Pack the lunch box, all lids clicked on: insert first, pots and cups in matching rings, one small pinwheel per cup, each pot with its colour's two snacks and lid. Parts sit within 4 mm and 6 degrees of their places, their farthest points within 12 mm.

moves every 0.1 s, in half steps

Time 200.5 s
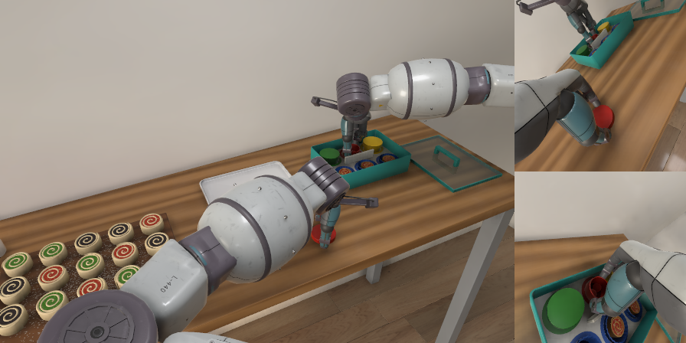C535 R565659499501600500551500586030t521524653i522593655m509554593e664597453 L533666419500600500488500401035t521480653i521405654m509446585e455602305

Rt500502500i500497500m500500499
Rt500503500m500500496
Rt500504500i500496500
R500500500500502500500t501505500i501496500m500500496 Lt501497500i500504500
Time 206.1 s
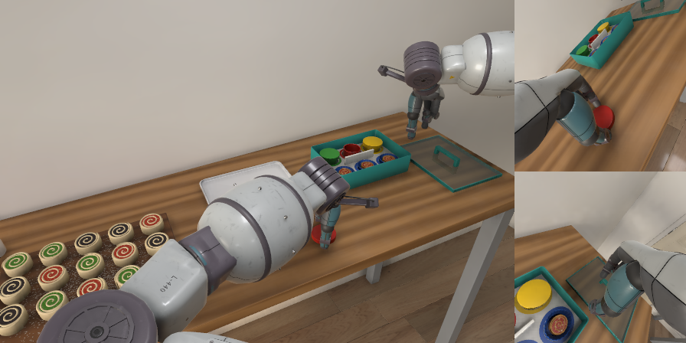C535 R611642495500600500574500568035t522519654i522596655m509554592e701586444 L533666419500600500487500401036t521481654i521405655m509446590e455602305

R444504507500496500500
R407506510501490498500
R383508512501486498500t500499500
R369510514500484500500e389494517 Lt501498500m500500499
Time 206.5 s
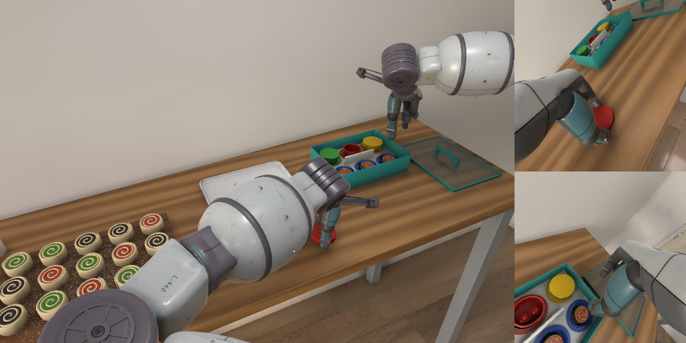C535 R593643496501600499569500572037t522519654i522598655m509554592e685585448 L533666419500600500487500401036t521481654i521405655m509446591e455602305

R369518514500482500500e387496512 Li500502500
R380532513502484501500
R398548511502486501500
R437556509501492503500
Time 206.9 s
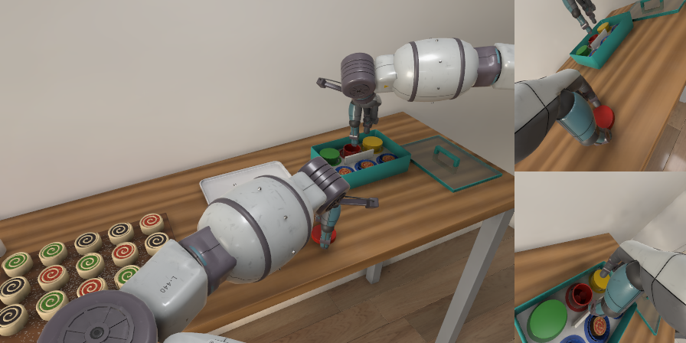C535 R568649499502600499560500580037t522518654i522598655m509554592e663587450 L533666419500600500487500401036t521481654i521405655m509446590e455602305

R477554504
R501544503
R504532500
R500518500 Li500501500
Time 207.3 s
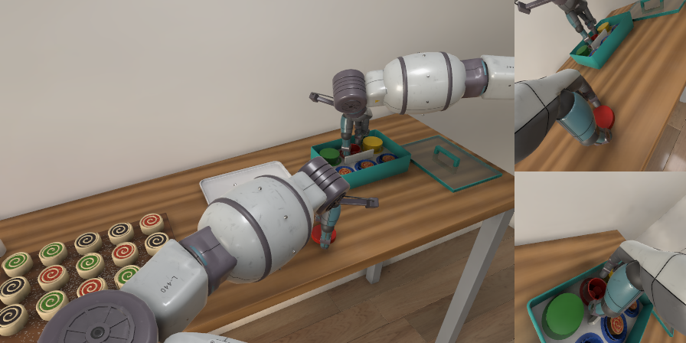C535 R566658499501600500560500580037t522518654i522598655m509554592e661591452 L533666419500600500487500401036t522481654i521405655m509446590e454602305

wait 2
Lt500499500m500500501
Rt500502500i500499500
Rt500505500i500495500
Rt500505500
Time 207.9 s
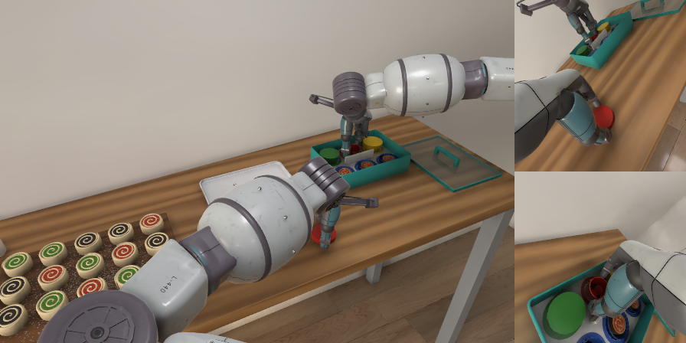C535 R565659499500600500560500580036t522519654i522597655m509554592e661592452 L533666419500600500487500401036t522481654i521405655m509446591e454602305

Rt500505500i500495500
Rt500504500i500495500
Rt499499500i500495500
Rt500503499i500497499
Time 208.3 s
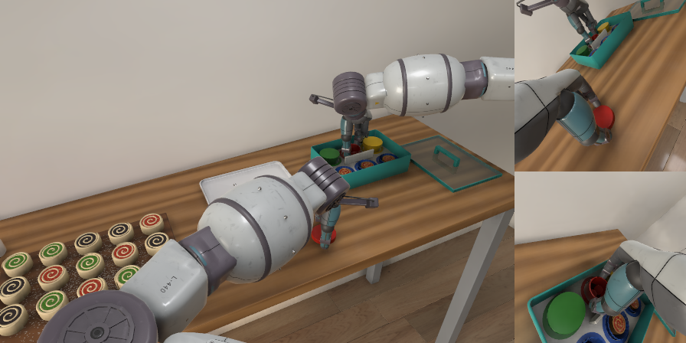C535 R565659499500600500560500580030t521522654i522592655m509554592e661592452 L533666419500600500487500401036t522481654i521405655m509446591e454602305

Rt500504499m500500497
Rt501507499i501497500m500499496
hold
Ri500495500m500500496
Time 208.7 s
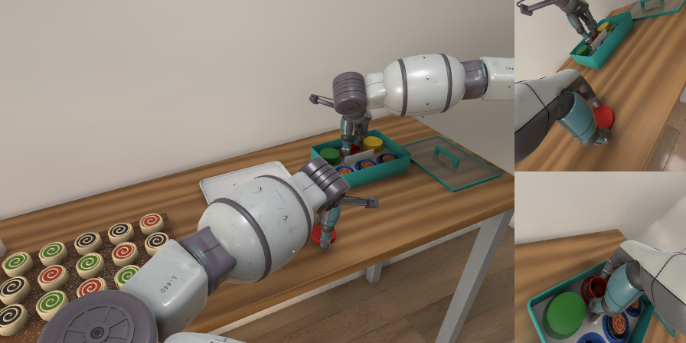C535 R565659499500600500560500580029t522524653i522592655m509553589e661592452 L533666419500600500487500401036t522481654i521405655m509446591e454602305

hold
hold
R499500502498500499500m500501498
R499498502496500499500
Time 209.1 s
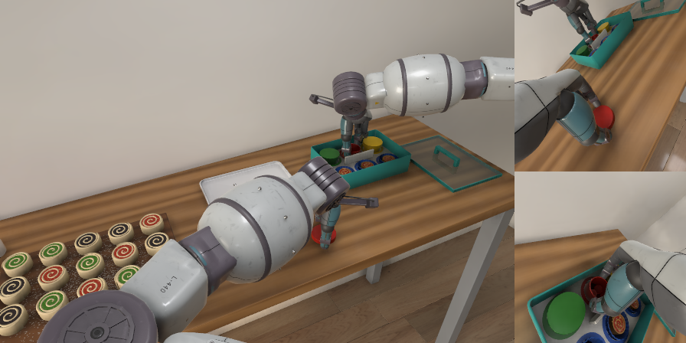C535 R565659499500600500560500580029t522524653i522592655m509554586e660592452 L533666419500600500487500401036t522481654i521405655m509446591e454602305

R499498504492500497500
R498496506491500497500
R498498506489500494500
R499500504489500494500
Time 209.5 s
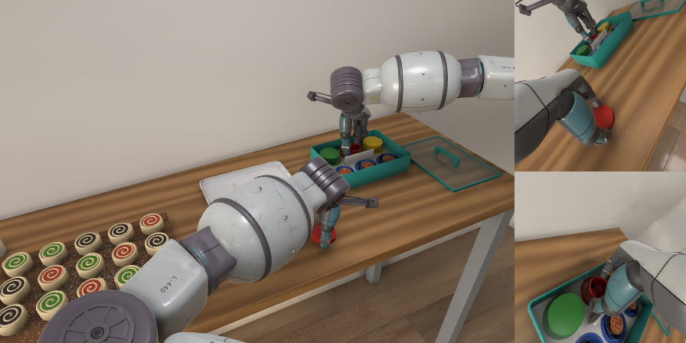C535 R565658500503600493560504580029t522524653i522592655m509555585e658592452 L533666419500600500487500401036t522481654i521405655m509446591e454602305

R499500504
R499500502
hold
hold
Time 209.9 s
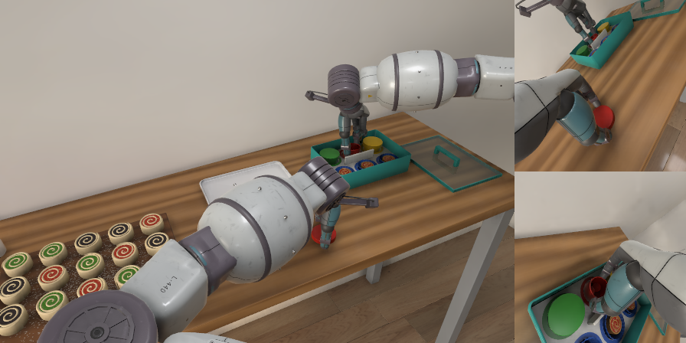C535 R565658500505599490560505580029t522524653i522592655m509555585e657592452 L533666419500600500487500401036t522481654i521405655m509446591e454602305

R500500500502500501500
R501502498506500502500
R501502496509500503500
R501502496509500505500
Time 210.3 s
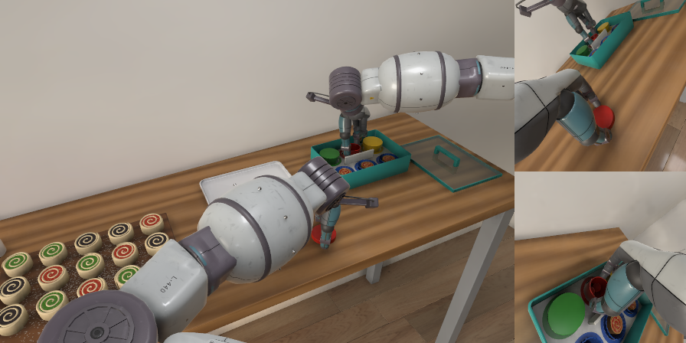C535 R565658500503600494560503580029t522524653i522592655m509555585e658592452 L533666419500600500487500401036t522481654i521405655m509446591e454602305

R501502498507500505500
R501504498508500503500
hold
R500502500504500501500
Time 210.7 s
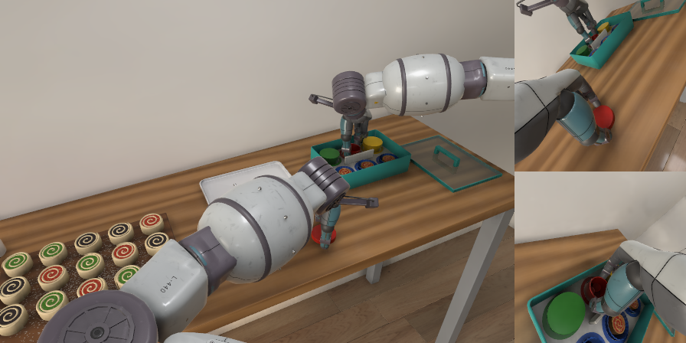C535 R566659499501600499560500580029t522524653i522592655m509555585e660592452 L533666419500600500487500401036t522481654i521405655m509446591e454602305

R500502500
hold
hold
hold
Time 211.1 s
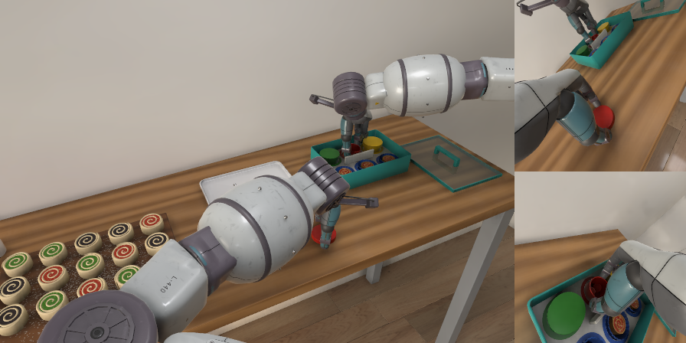C535 R566659499500600500560500580029t522524653i522592655m509555585e661592452 L533666419500600500487500401036t522481654i521405655m509446591e454602305

R498502499
hold
hold
hold
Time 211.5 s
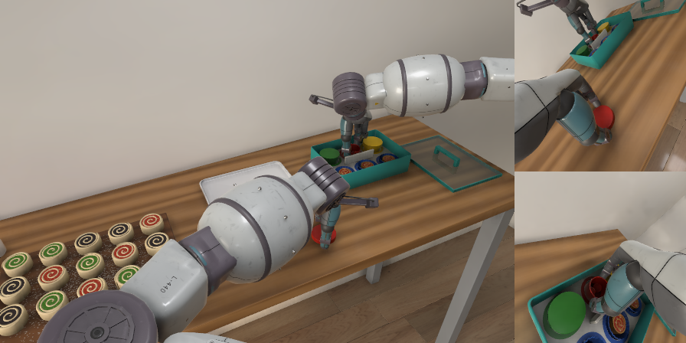C535 R565659499500600500560500580029t522524653i522592655m509555585e661592452 L533666419500600500487500401036t522481654i521405655m509446591e454602305

hold
hold
R498502499
hold
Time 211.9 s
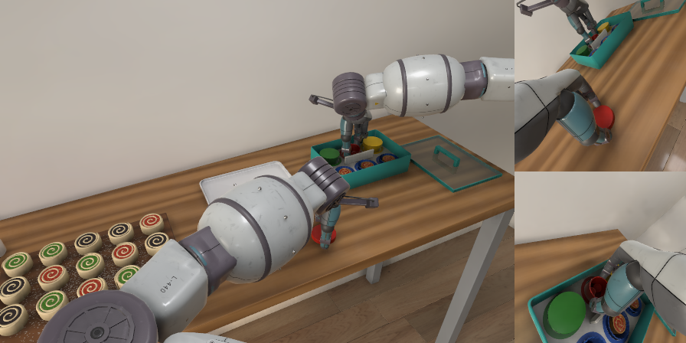C535 R565659499501600500560500580029t522524653i522592655m509555585e660592452 L533666419500600500487500401036t522481654i521405655m509446591e454602305

hold
hold
Rt500502500i500498500
Rt499500500i500499500
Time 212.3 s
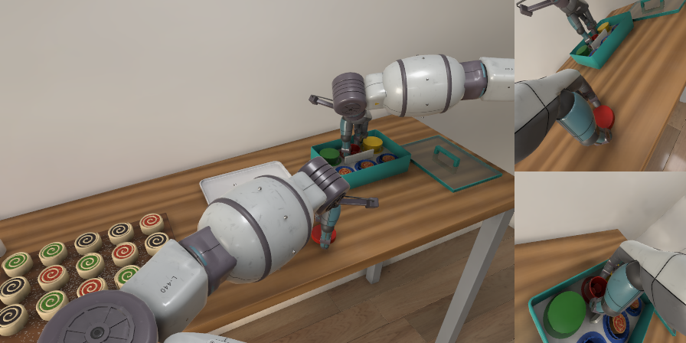C535 R565659499501600500560500580029t522524653i522592655m509555585e660592452 L533666419500600500487500401036t522481654i521405655m509446591e454602305

Rt500499500i500501500
Rt500499500
Rt500499500i500501500
Rt500498500i500501500
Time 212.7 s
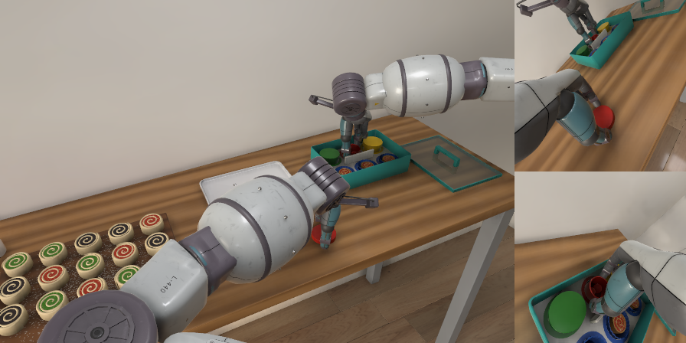C535 R565659499500600500560500580031t521522653i521593655m509555585e660592452 L533666419500600500487500401036t522481654i521405655m509446591e454602305

Rt500495500i499505500
Rt501496500i500504500
Rt500498500m500500502
Rm500500505
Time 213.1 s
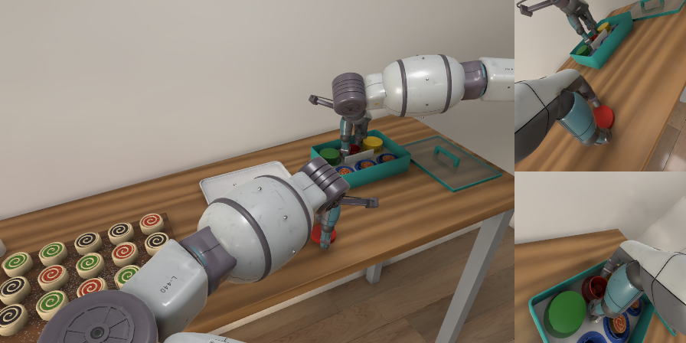C535 R565659499500600500560500580037t522518653i521598655m509555585e660592452 L533666419500600500487500401036t522481654i521405655m509446591e454602305

Rm500500506
Rm500500505
hold
Rm499500502
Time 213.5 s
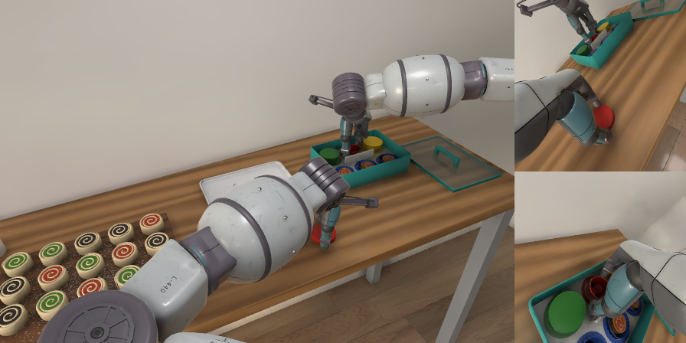C535 R565659499500600500560500580037t521518653i521598655m509555592e660592452 L533666419500600500487500401036t522481654i521405655m509446591e454602305

hold
R499498502m500500501
R499492502
R500482500
R500472500
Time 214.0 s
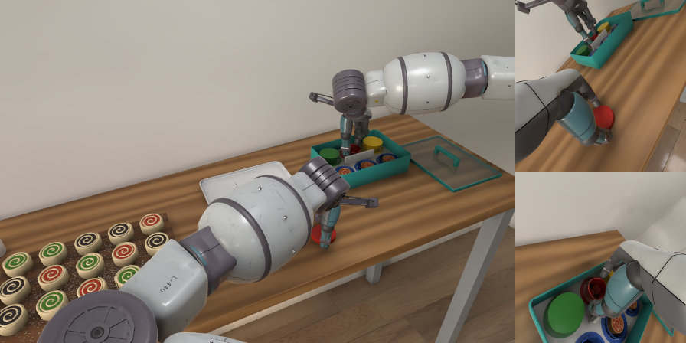C535 R565657499500600500560500580037t521519653i521598655m509555593e660591452 L533666419500600500487500401036t522481654i521405655m509446591e454602305

R500468500
R500468500
R504464500e503474492
R515456501500502500500e512470491
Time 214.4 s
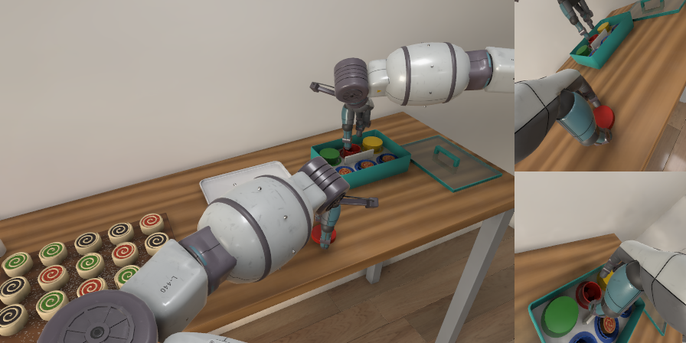C535 R566650499500600500560500580037t521519653i521598655m509555593e661587451 L533666419500600500487500401036t522481654i521405655m509446591e454602305

R541452498500506500500e532474493
R579460493500510500500
R610472491500514500500 Lt499498500i500502500m500500499
R625486491498516499500
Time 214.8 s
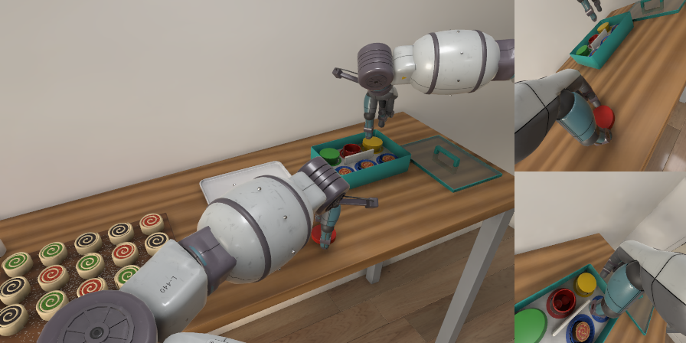C535 R584641497500600501566500575037t521518653i521598655m509555593e674583449 L533666419500600500487500401036t521481654i521405655m509446591e454602305

R626496489498516499500
R619502488498516499500 Lm500500499
R602506490499512497500
R573508493499508497500e561504484
